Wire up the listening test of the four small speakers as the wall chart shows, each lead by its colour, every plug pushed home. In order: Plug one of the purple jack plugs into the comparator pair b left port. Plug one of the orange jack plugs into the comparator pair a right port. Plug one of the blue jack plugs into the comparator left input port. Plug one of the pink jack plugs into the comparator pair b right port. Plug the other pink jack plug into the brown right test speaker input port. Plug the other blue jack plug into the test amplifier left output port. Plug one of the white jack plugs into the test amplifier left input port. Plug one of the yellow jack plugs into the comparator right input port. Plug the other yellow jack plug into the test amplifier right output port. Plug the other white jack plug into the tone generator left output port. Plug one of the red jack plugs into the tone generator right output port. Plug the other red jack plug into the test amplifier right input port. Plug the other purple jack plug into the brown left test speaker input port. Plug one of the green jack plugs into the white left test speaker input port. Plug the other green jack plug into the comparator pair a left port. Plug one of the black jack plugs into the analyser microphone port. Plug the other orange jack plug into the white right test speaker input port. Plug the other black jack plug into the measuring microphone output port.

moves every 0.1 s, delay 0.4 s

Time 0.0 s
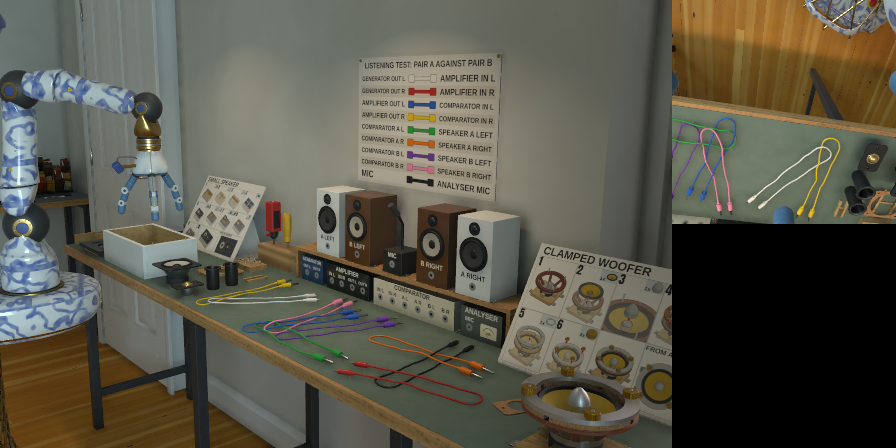C511 R387577677501600500467500594142t500418647i571541647m429541647e307504687

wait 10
B501498501
B503494502
B505487504
B508481507
B510475509
B513469511
B516463513
B518458515
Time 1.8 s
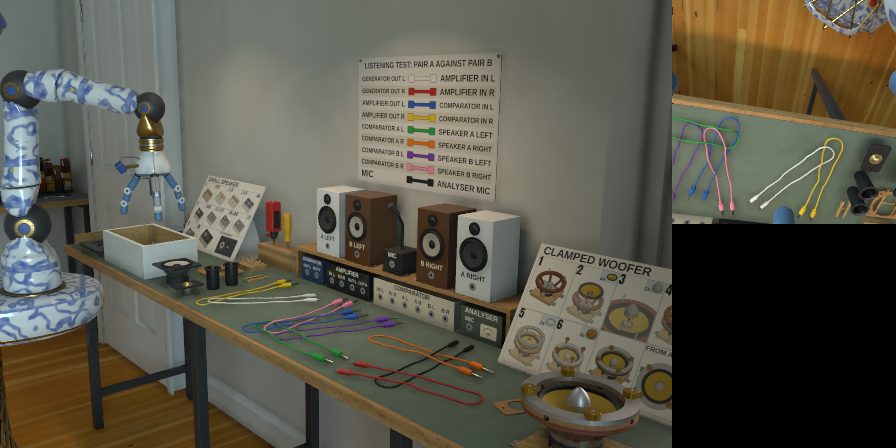C511 R390577675501600500466501594142t500418647i571541647m429541647e309504685

B520453516
B522448518
B524444520
B525442521
B526439521
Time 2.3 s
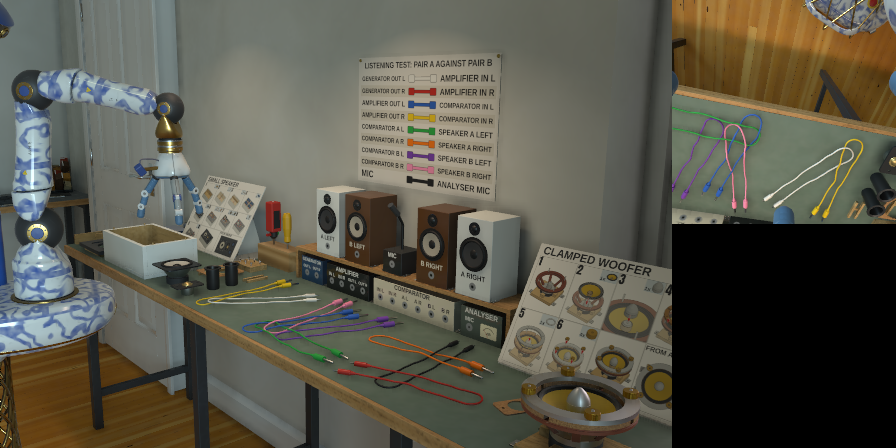C511 R405577664501600500461501592142t500418647i571541647m429541647e322504671

B527437522
B528434523
B528434523
B529434523
B529434523
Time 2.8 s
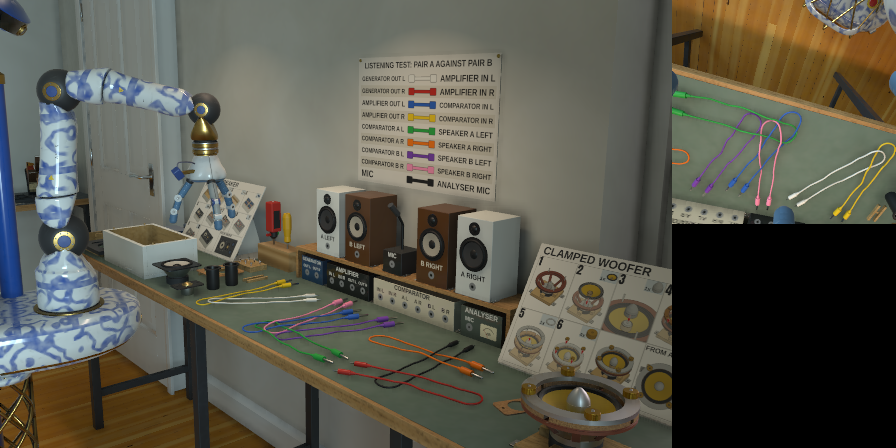C511 R430577649501600500454501589142t500418647i571541647m429541647e346504650

B528435523
B527437523
B526439522
B525441520
B524445519
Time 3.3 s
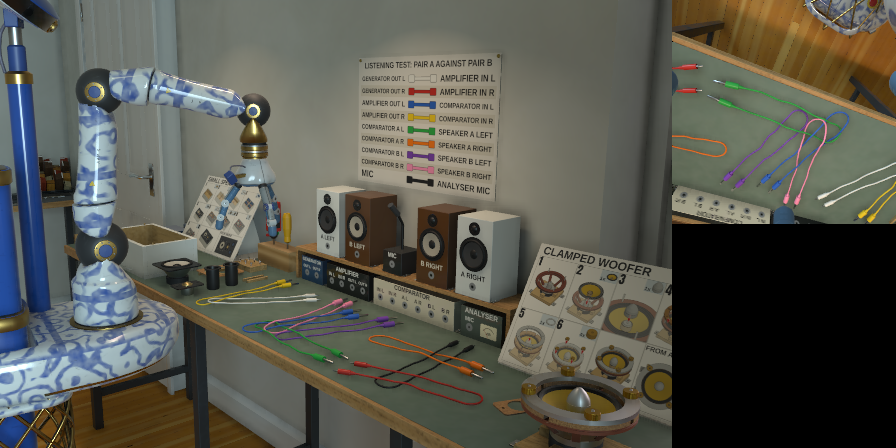C511 R460577633501600500447501585142t500418647i571541647m429541647e376504626

B522449518
B520453516
B518458515
B515464513
B513469511
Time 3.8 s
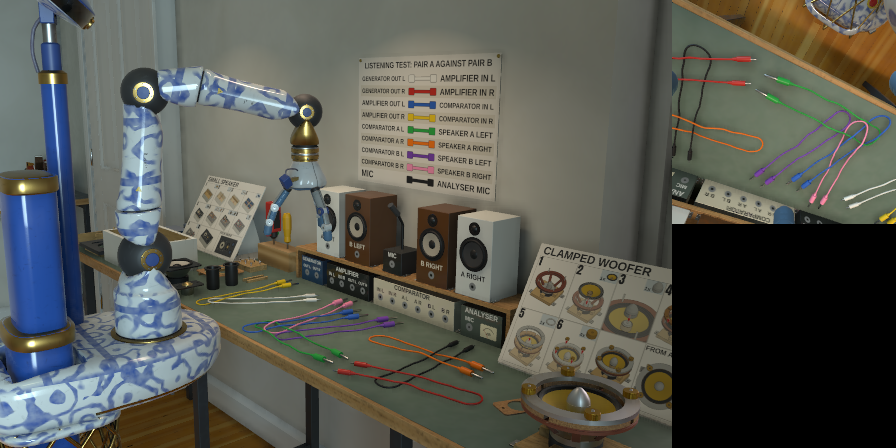C511 R487577621501600500440500580142t500418647i571541647m429541647e405504608

B510475509
B508481506
B505487504
hold
hold
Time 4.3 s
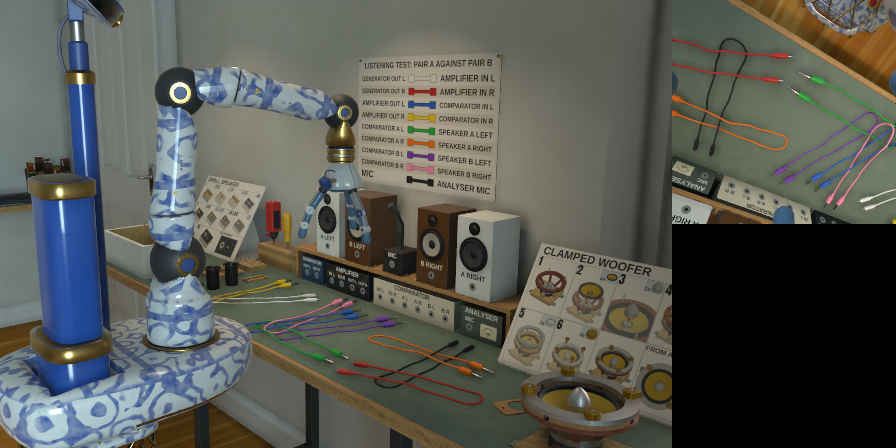C511 R505577615501600500436500577142t500418647i571541647m429541647e425504597

hold
hold
hold
hold
hold
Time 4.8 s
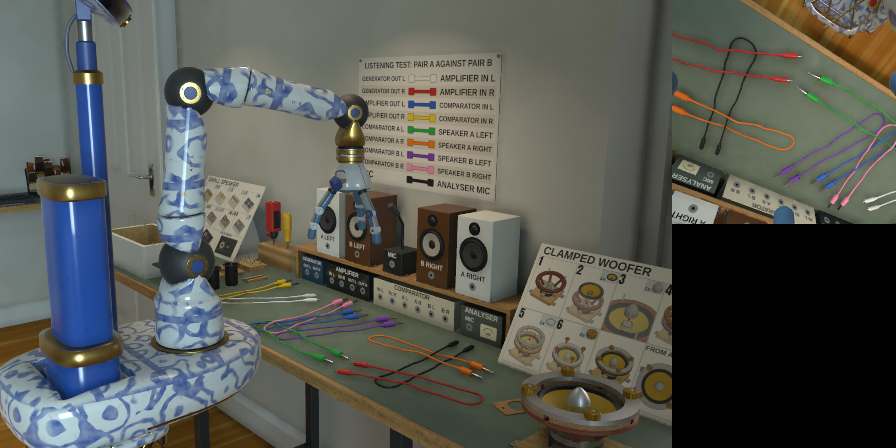C511 R509577614501600500435501576142t500418647i571541647m429541647e430504594

hold
R500500501500501500500t500504500i497498500m503498500
R501501503500503501500t500509500i492495500m508495500
R502502505500505501500t500512500i490494500m510494500
R502504507500507502500t500510500i491495500m509495500
R502506509501510503500t500508500i491495500m509495500
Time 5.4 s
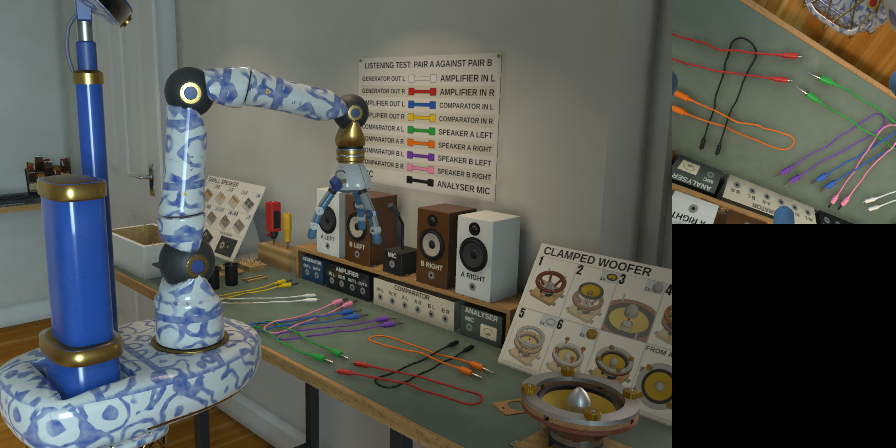C511 R509577614501600500436500576142t500418647i571541647m429541647e430504594

R503509511501513503500t500506500i491495500m509495500
R504511513500515503500t500505500i491495500m509495500
R504512515500517504500t500506500i491495500m509495500
R504513516501518504500t500507500i491495500m509495500
R504513516501518504500t500507500i490495500m510495500
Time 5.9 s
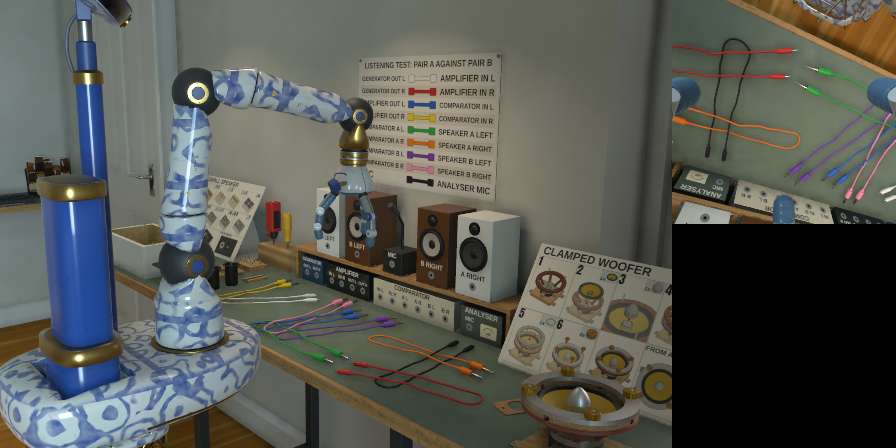C511 R510579617497600501447498585117t500433647i557533647m443533647e433504596

R504513516502518504500t500508500i490494500m510494500
R504514516502518503500t500508500i490494496m510494496
R504514516502517503500t500508500i490494492m510494492
R504514516503517503500t500508500i490494488m510494488
R504514516504518502500t500509497i490494489m510494489
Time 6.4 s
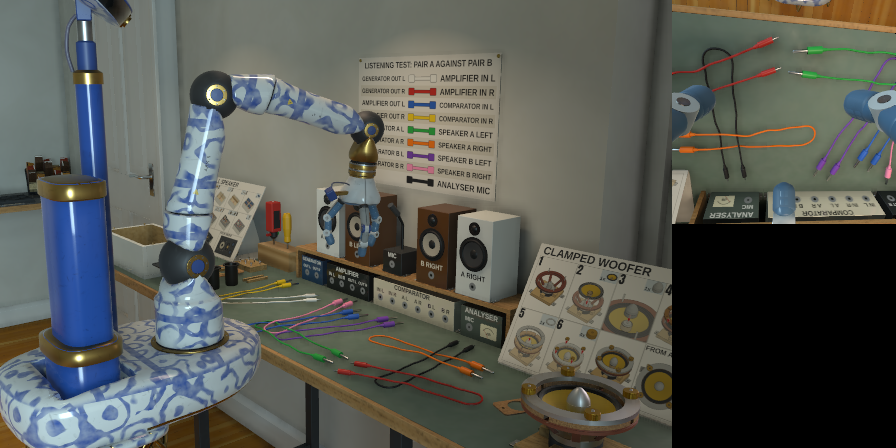C511 R512586626490599504478494597090t500443647i544526647m456526647e441506602

R504514516504518502500t500512492i491494493m509495493
R504514517504518502500t500512489i491495497m509495497
R504514517505518502500t500512489i492495499m508495499
R503514516505517501500t500510492i495497499m505497499
R503514516505517501500t500508496i495497500m505497500
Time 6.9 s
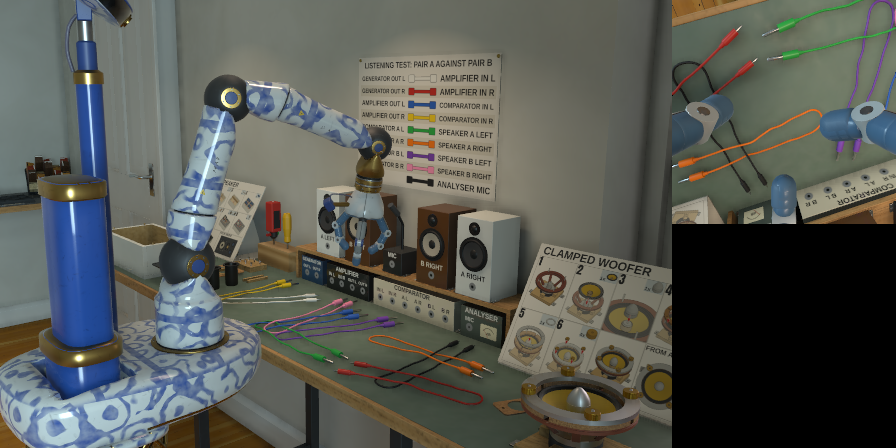C511 R514594635487598513512489599056t500456646i528516635m472516635e447508606

R504514516505518501500t500506499m503498500
R504514516504518501500t500505500
R503514516504518501500t500505500
R503515517505518501500t500502499i499500499m501500499
R503515517505518501500t500504498i495498497m505498497
